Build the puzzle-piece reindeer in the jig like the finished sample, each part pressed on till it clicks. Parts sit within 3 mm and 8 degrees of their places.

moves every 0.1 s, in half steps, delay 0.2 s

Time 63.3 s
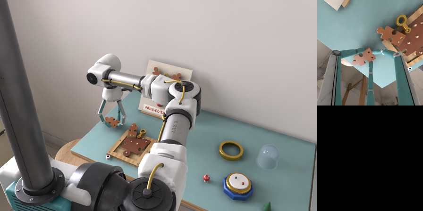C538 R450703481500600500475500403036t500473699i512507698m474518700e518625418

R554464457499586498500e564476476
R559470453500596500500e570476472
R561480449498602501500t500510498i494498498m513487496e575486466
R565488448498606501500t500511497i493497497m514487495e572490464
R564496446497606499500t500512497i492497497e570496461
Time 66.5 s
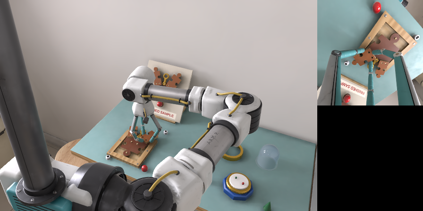C538 R482704456500600500406500535035t500473699i511508697m474518699e553624399

Rt500510498i497499499m513487496
Rt500511498i495498499m515486496
Rt499512497i494497498m515486495
hold
Rt500495500i504502500m495503500
Rm494503500
Rt500494500i503502499m494503500
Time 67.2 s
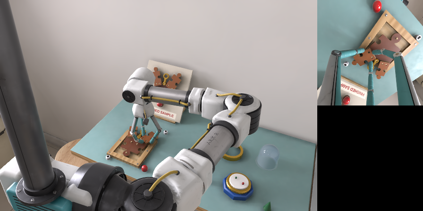C538 R482706456500600500406500535035t500473699i512508698m474518700e553624399

Rt500494500i502502500m494504501
Rt500497500i501501500
Rt500499500
Rt500501500
Rm498503500
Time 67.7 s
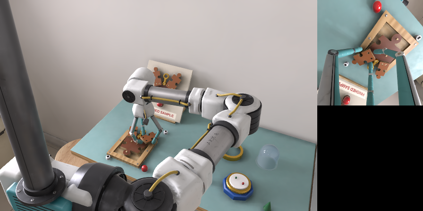C538 R482705456500600500406500535048t500465699i516510697m469520700e553624399

Rt500501500m499502500
Rm500502500
Rm501501500
Rm502501500
Rm502500501
Rm502500501
hold
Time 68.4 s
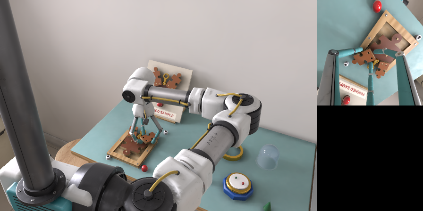C538 R482705456500600500407500536046t500466699i516510697m471520699e553624399

R497498499m499501500
R497492499m497501500
R497484499m496502499
R497480499m496501499
R497482499i501500501
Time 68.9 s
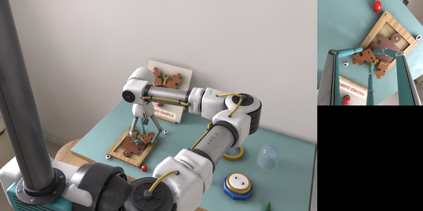C538 R482705456500600500406500535046t500466699i516510697m471520700e553624399

Ri501499501m499499500
Rt500501500i500499501
Ri500500501m500499500
hold
Ri501500501
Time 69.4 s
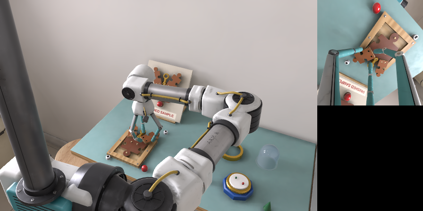C538 R482703456500600500406500535048t500467699i517510699m467520699e553623399

Rt500502500i499499500m502498500
Rt500504500i497498500m504497500
Rt500504500i496498500
Rt500504500i496498500m504498500
Rt500504500i496498500m504498500
Rt500504500i496498500m504498500
Rt500504500i496498500m504497500
Rt500504500i496498500m504497500
